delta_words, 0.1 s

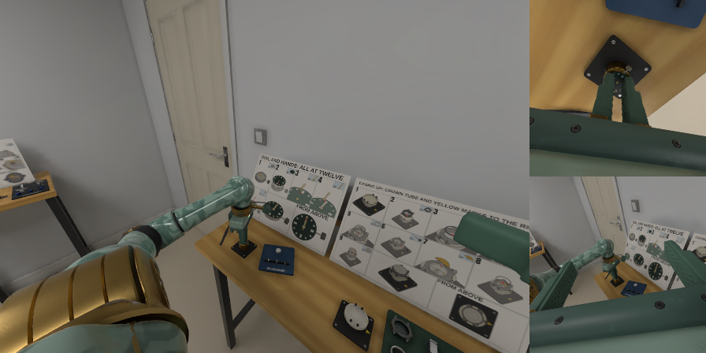R 188 78 101, -36 7 93, 93 1 36, 110. L -78 481 489, 0 100 0, -22 0 -97, 12. Base. Camera 1409, 0 43 90, 100 0 0

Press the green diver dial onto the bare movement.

R away 2 L down 6 near 1 tipaway 0 B500500500
